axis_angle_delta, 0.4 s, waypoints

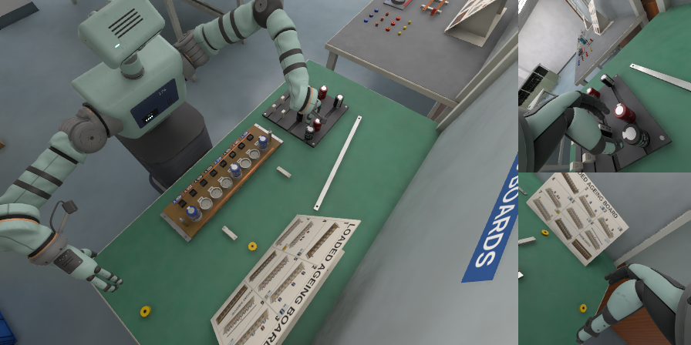R 501 -422 231, 0 0 -100, 100 0 0, 81, tips 13 -10 103, 18 89 104, 3 90 105. L 580 345 111, 0 -1 -100, 16 -99 1, 44, tips 13 -11 104, 20 -68 105, 5 -67 105. Base. Camera 835 -226 832, -32 34 -89, 77 64 -3

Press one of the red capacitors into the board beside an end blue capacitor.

right position: 0.0 0.1 0.0; rotation: -0.79 0.54 0.28 0.1; thumb: 0.0 0.0 0.0; index: 0.0 0.0 0.0; middle: 0.0 0.0 0.0
left position: 1.2 4.6 -1.8; rotation: 0.05 0.01 1.00 10.4; gripper: 4.4; thumb: 0.0 0.0 0.0; index: 0.0 0.0 0.0; middle: 0.0 0.0 0.0
base: 0.0 0.0 0.0
